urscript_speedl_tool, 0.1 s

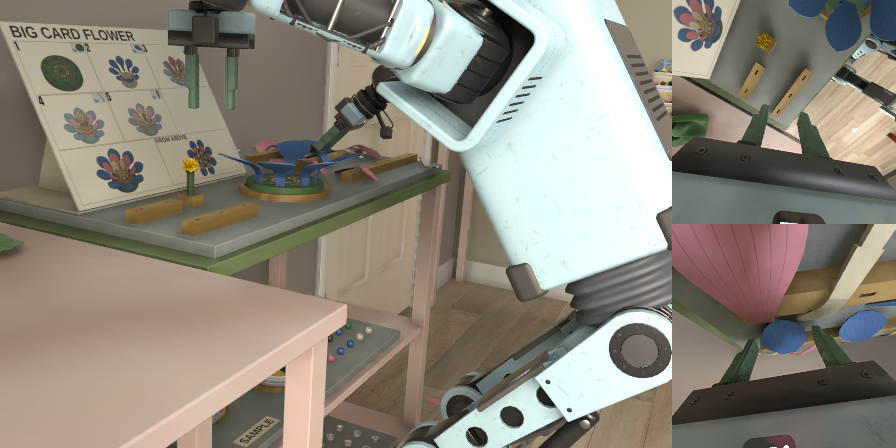R -12 242 1713, -66 73 19, -30 -2 -95, 75. L -170 93 1031, 1 100 0, 100 -1 -10, 40. Base. Camera 1085, 1 25 97, 100 -5 0

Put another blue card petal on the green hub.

speedl(in_tool([-0.001, 0.001, 0.020, 0.00, 0.00, 0.00]), a=5) # right
rq_move(81) # right
speedl(in_tool([0.000, 0.000, 0.000, 0.00, 0.00, 0.00]), a=5) # left
rq_move(162) # left
set_base([0.000, 0.000, 0.00])
